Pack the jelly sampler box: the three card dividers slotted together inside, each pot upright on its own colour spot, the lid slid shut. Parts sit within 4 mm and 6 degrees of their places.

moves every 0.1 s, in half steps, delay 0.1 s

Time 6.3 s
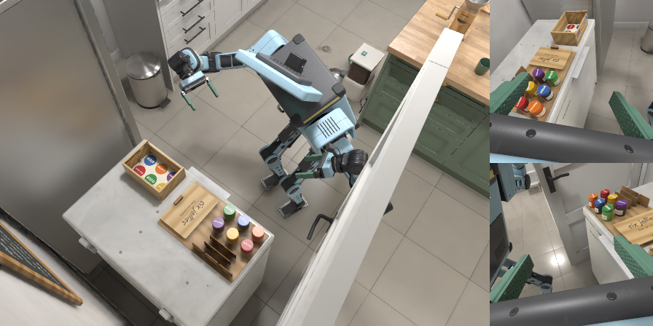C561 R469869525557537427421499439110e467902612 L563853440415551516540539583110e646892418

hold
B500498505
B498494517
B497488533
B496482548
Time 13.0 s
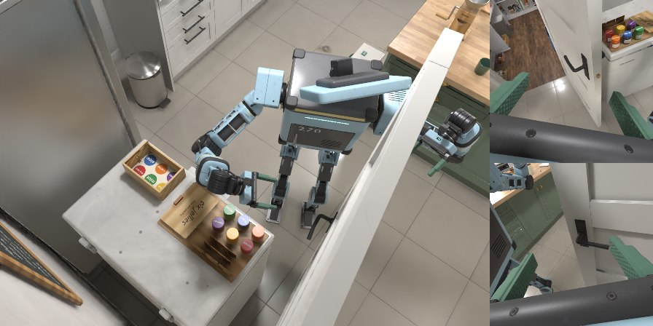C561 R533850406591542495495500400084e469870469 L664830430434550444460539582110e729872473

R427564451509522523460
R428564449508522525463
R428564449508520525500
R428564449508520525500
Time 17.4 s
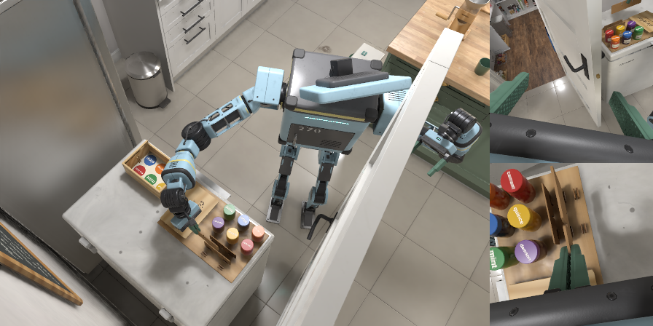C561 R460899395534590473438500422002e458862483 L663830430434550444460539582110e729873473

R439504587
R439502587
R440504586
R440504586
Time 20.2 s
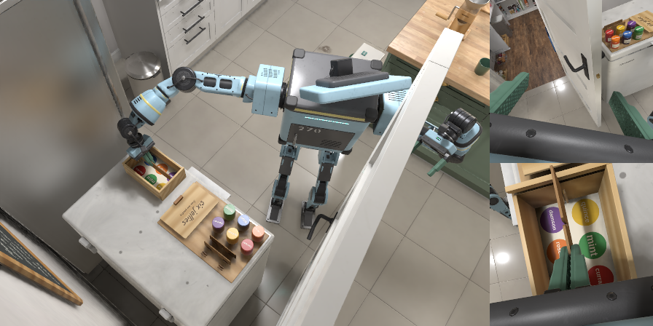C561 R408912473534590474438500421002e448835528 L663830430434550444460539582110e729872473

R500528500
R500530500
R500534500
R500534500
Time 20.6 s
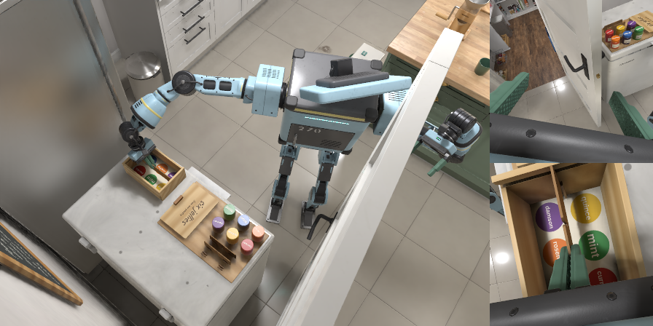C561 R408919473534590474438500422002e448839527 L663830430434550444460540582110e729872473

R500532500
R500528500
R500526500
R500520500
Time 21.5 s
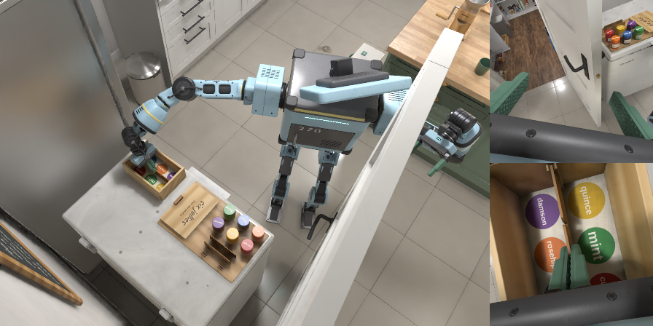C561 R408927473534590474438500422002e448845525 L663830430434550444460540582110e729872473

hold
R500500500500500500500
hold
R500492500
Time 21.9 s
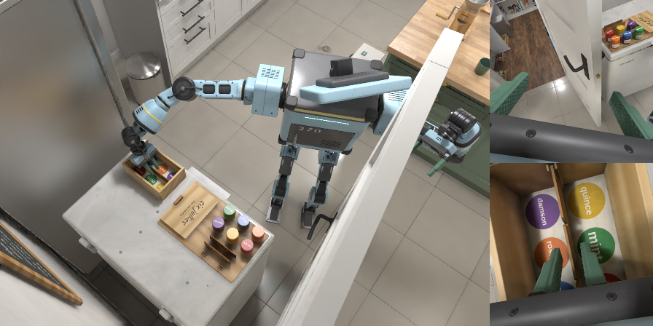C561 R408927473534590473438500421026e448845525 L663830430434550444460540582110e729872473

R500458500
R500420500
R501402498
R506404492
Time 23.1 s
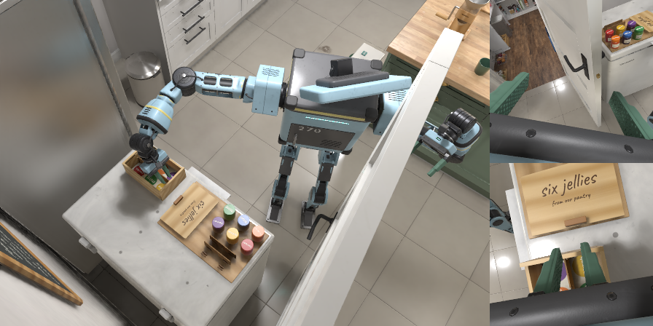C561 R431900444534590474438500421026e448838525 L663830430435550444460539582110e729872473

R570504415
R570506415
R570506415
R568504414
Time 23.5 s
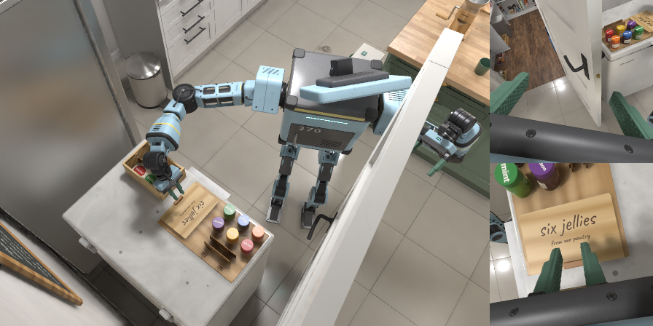C561 R446901425534590473438500421026e449854513 L663830430435550444460540582110e729872473

R570504415
R568506416
R568506416
R570504415
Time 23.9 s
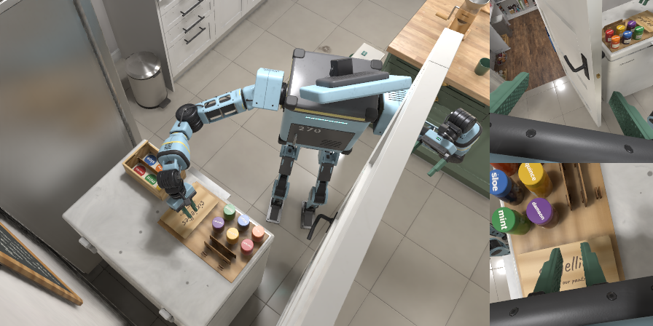C561 R461902407534590473438500421026e454864496 L663830430435550444460540582110e729872473

R571504416
R570506418
R568506416
R567508418
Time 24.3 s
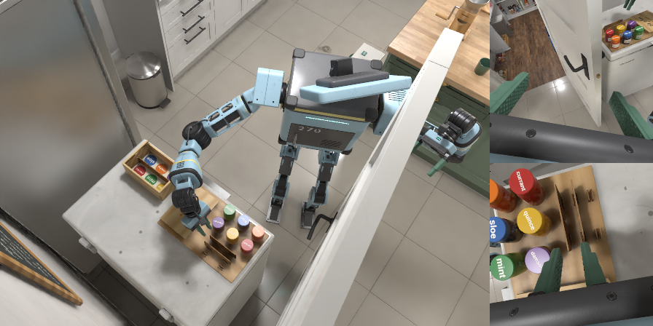C561 R476904388534590473438500421026e463867477 L663830430435550444460540582110e729872473

R564514425
R556524435
R535544457
R516556480
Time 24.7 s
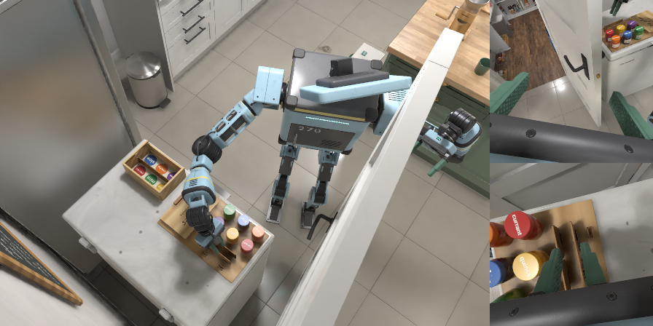C561 R487910374534590473438500421026e473869464 L664830430435550444459539582110e729872473

R505540494
hold
hold
R499500502502500501500
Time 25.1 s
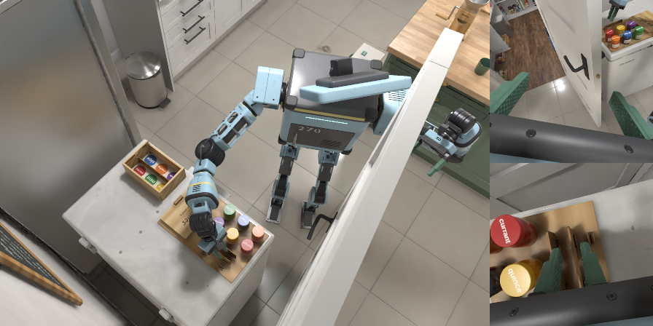C561 R488914373534590473438500422026e475870464 L663829430434550444460540582110e729872473

hold
hold
R500522500
R500542500
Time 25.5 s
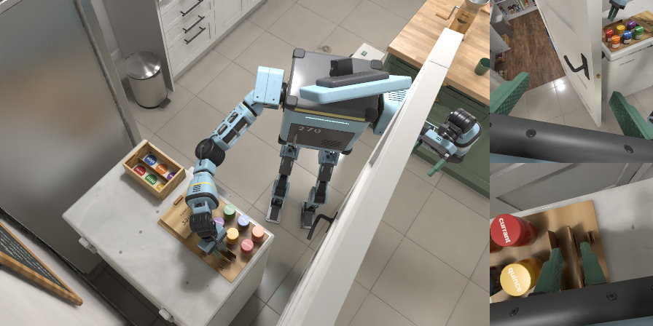C561 R488916373533590473438500422026e475871464 L663829430434550444460540582110e729872473

R502544501
R500532500
R500530500
R500528500
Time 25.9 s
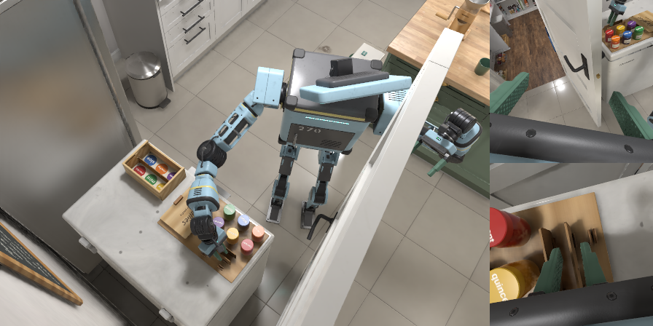C561 R488925373533590474438500421026e477874464 L663830430434550444460540582110e729872473

R500516500
hold
hold
R500500500500500500474
hold
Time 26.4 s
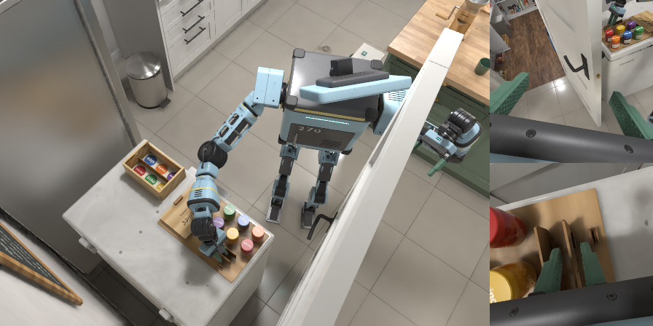C561 R488927373533590473438500421026e477874464 L663829430434550444460540582110e729872473

hold
hold
R500492500
R500460500
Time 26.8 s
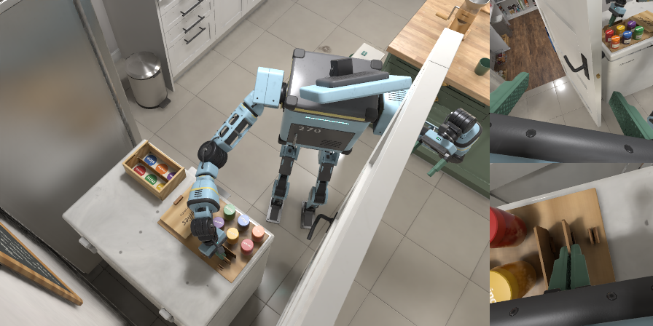C561 R488927373533590474438500421002e477874464 L663830430434550444460540582110e729872473

R500424500
R499406502
R494408508500502500500
R478418521500510500500
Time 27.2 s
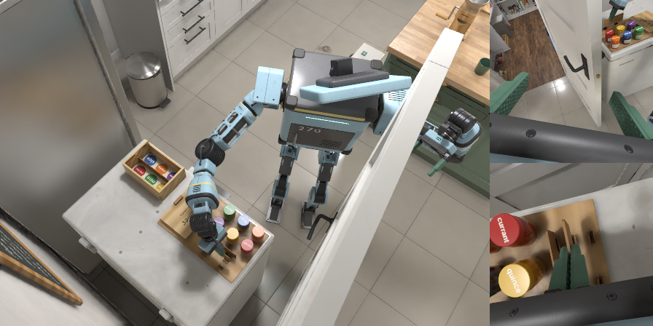C561 R488910373533590473438499422002e473868464 L664829430434550444460540582110e729872473

R460432540501518498500
R443460557501526498500
R432486568500532500500e446506582
R428500575500534500500
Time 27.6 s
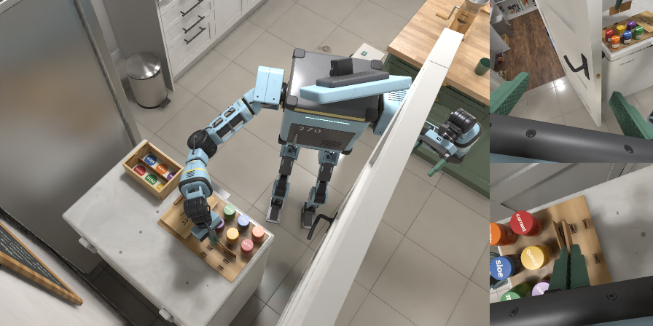C561 R478898383528590468426500433002e462866478 L663830430434550444460539583110e729873473

R428502575500536500500
R426498574498536499500
R426502574501534498500
R426502574501534498500
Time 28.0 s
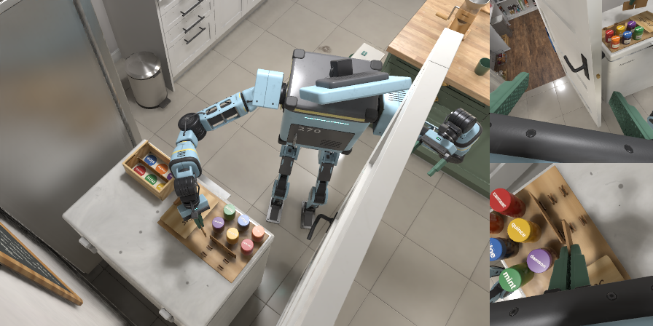C561 R462898400519590461411499455002e453862499 L663829430434550444460540582110e729872473

R427504577500536500500
R427504577500536500500
R427502577500534500500
R427500577500534500500
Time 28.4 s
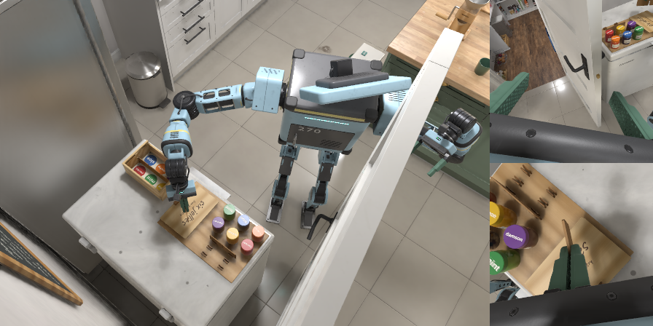C561 R447899417508590458402499480002e448848519 L663829430434550444460540582110e729873473

R427500577500534500500
R428502575501534498500
R427502577501534498500e514418543
R427502577502536501500e517432540
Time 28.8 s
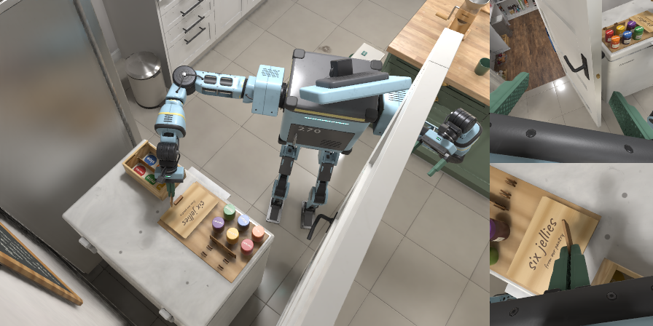C561 R431899434497590457400500506002e450827530 L664830430434550444460539582110e729872473

R427502577502536501500e518444535
R427504580502534501500e517456530
R428504578500534500500
R428502578500536500500
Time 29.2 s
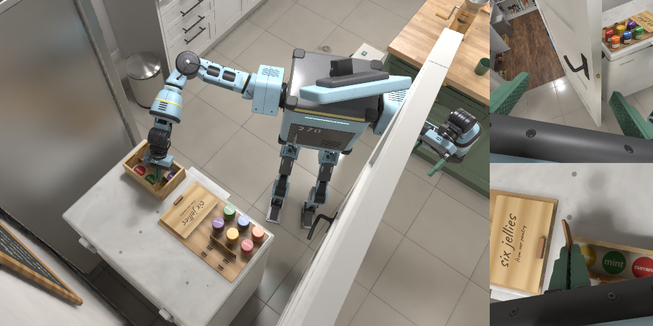C561 R415899452485590460406499533002e453817537 L663830430434550444460539583110e729873473

R428502578502536501500
R428504578502534501500
R432502574500532500500
R459500547500520500500
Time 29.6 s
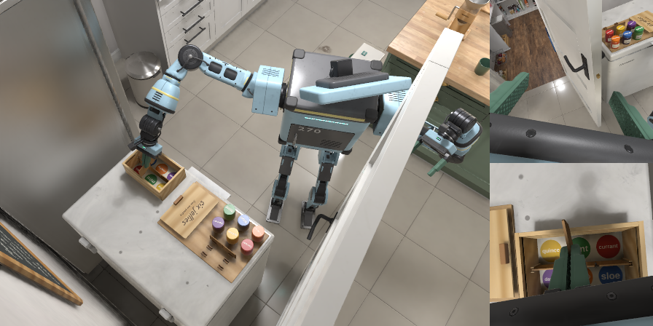C561 R400900469475590465418499557002e455813540 L664830430434550444460540582110e729872473

R487500515
hold
hold
hold
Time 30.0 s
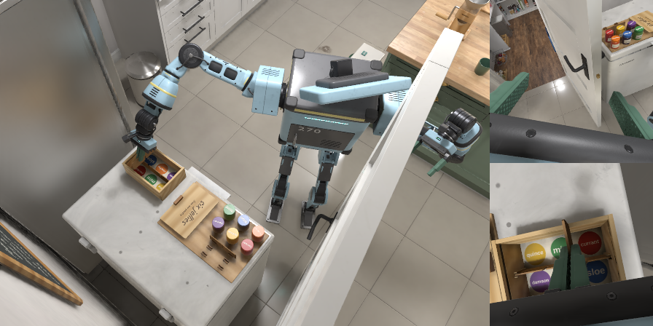C561 R396900473473590467421499562002e456813541 L664830430434550444460539582110e729872473

R500500500
R500506500
R502520501
R503530500501502498500
R502530501
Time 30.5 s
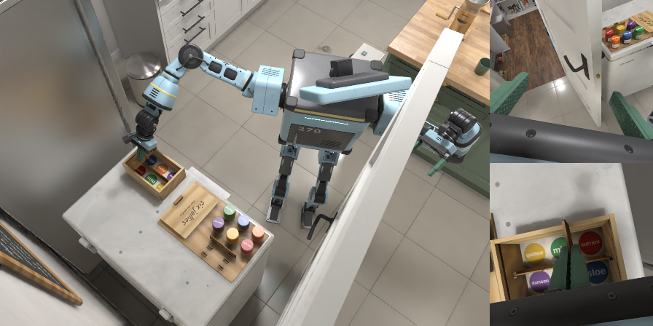C561 R397903473473590467421499562002e455814540 L664830430434550444460540582110e729872473

R500532500500500500500
R500536500
R500534500
R500530500
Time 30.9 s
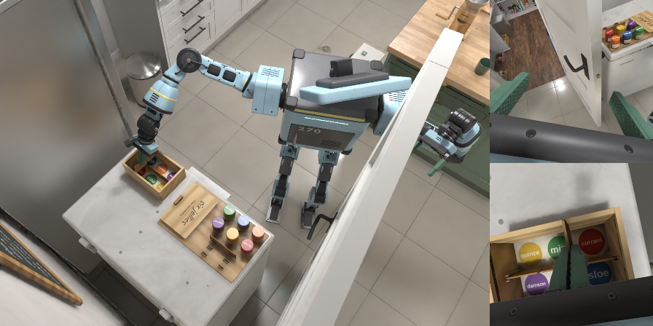C561 R397910473473591467421499562002e453818538 L664830430434550444460540582110e729872473

R500530500
R500530500
R500532500
R500534500
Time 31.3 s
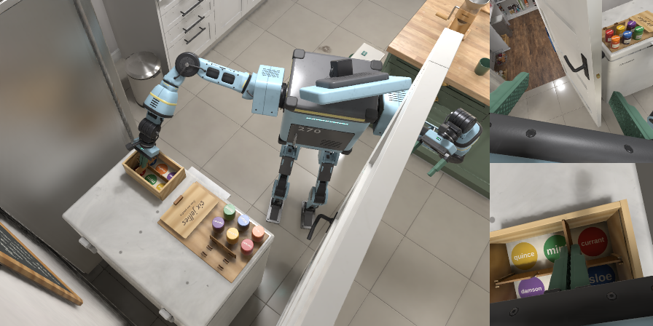C561 R397916473473591467421499562002e452821536 L663830430434550444460540582110e729872473

R500536500
R500534500
R500528500
R500524500
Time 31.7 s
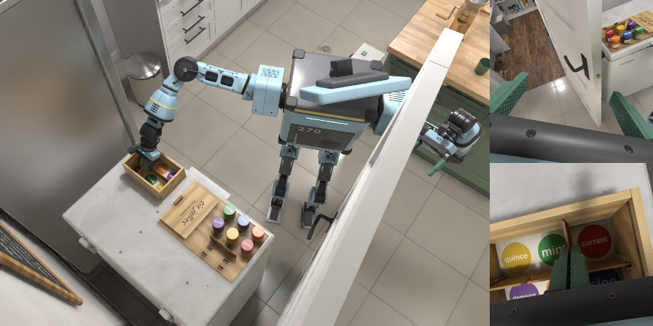C561 R397924473473591467421499562002e451825534 L663830430434550444460540582110e729872473

R499516502
hold
hold
hold
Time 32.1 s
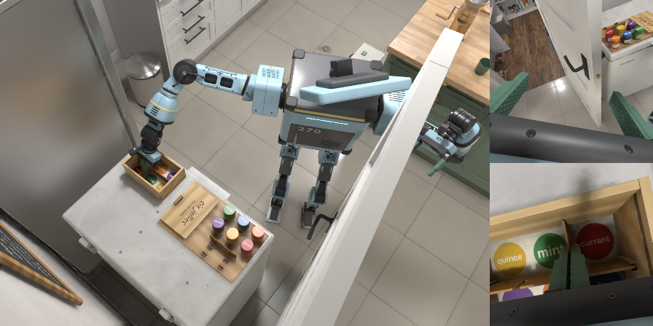C561 R396927473473590467421499562002e450827533 L663830430434550444460540582110e729872473

hold
R501502498500500500524
hold
hold
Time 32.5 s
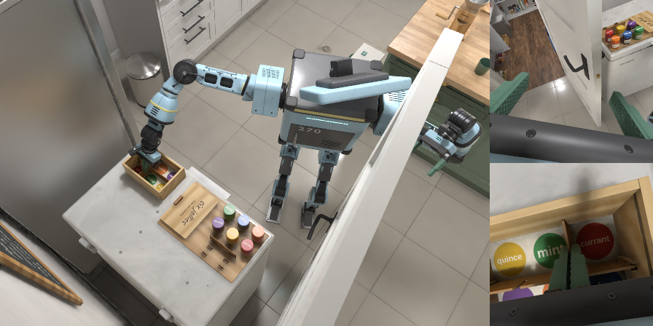C561 R397927473473591467421499562012e450827533 L663830430434550444460540582110e729872473

hold
R499492502
R499456502
R500418500e514456527
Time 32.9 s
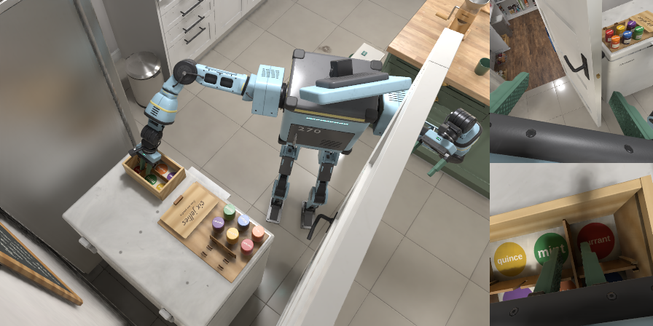C561 R396925473473591467421499562026e451824534 L663830430434550444460539582110e729872473

R501400498
R509402492500496500500
R531420471500486500500
R553438448500474500500
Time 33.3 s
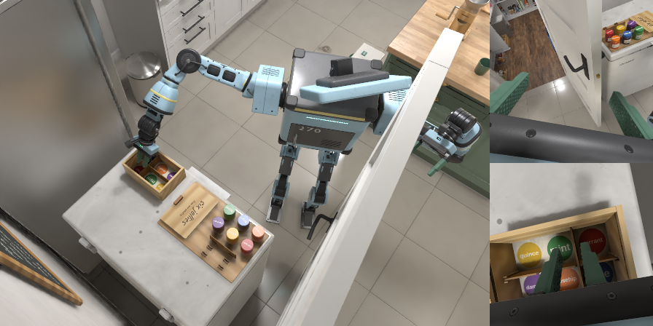C561 R398904471473590466420499560026e455814540 L664830430434550444460539582110e729872473

R570468430500468500500
R576492423498464499500
R581506419500462497500
R581506419500462500500
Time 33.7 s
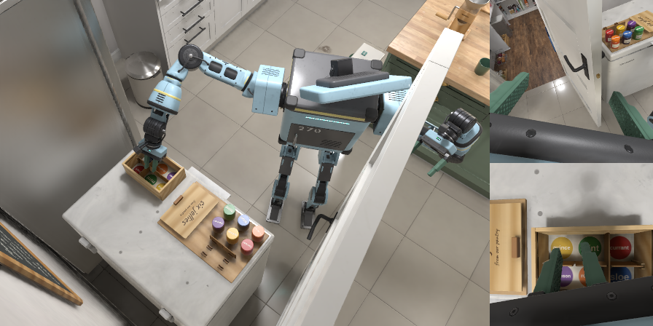C561 R414899456483590461408499538026e454816537 L664830430434550444460539582110e729872473

R583504421500462500500
R585504422498462499500
R583504421498462499500
R582506422500462500500
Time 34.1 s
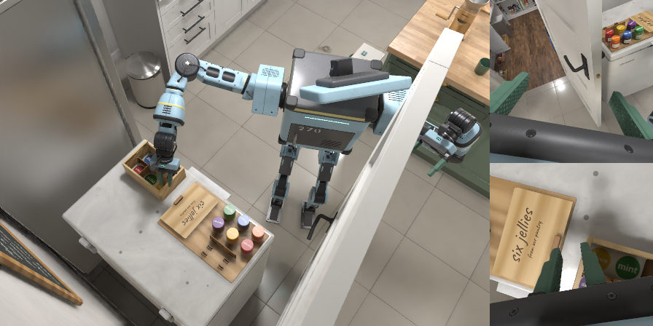C561 R432900438495591458400500510026e450826531 L664830430435550444460540582110e729872473

R582506422500464500500
R582506422500464500500
R583504421500462500500
R585504422500462500500e514602416
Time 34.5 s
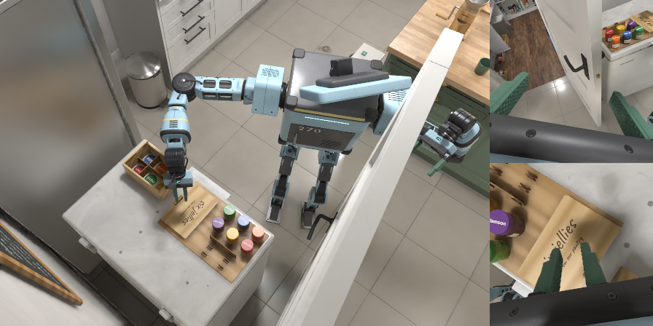C561 R450902421508591459402500481026e448851518 L663830430435550444460540582110e729872473

R585504422500462500500
R585504422500462500500
R585506425500462500500
R585506425500462500500
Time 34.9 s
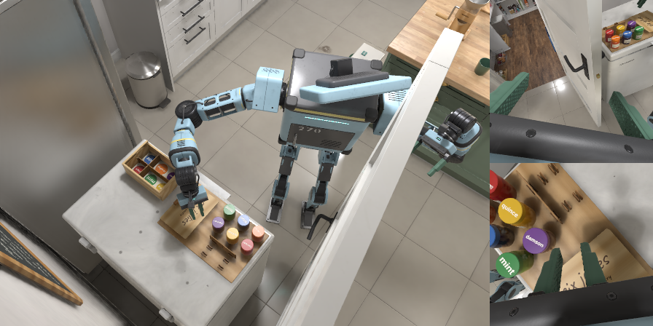C561 R468903404519591463411500453026e454866497 L663830430435550444460540582110e729872473

R582506425500462500500
R581508426500464500500
R577514431500466500500
R568524439500470500500
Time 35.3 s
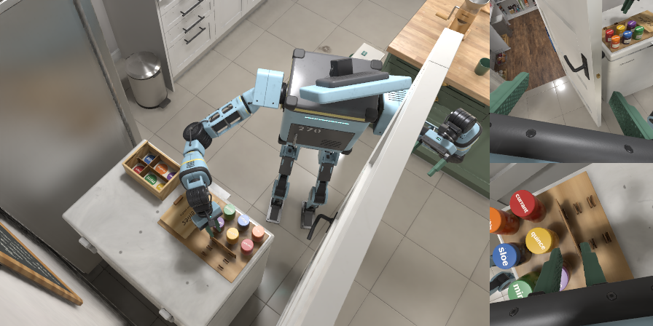C561 R485905387529591470428500431026e465871476 L663830430435550444460540582110e729872473

R544542461500480500500
R520556482497490500500
R504542495
hold
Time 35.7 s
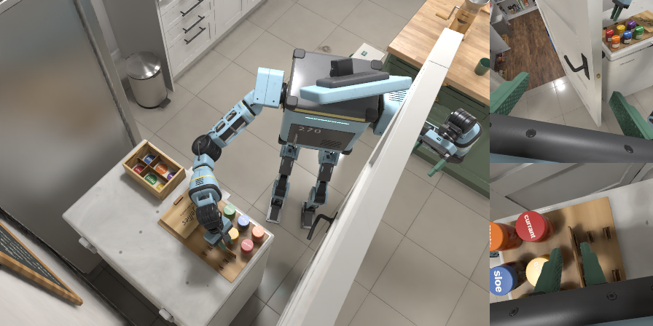C561 R493914380533591474438500422026e471874470 L664830430435550444460539582110e729872473

hold
hold
R502522501
R500542503
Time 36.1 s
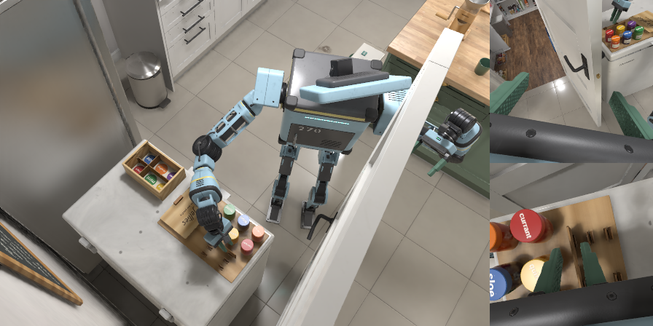C561 R493915380533591473438499422026e471874470 L664830430434550444459540582110e729872473

R500544503503498500500
R500532500
R501530498500500500500
R500528500
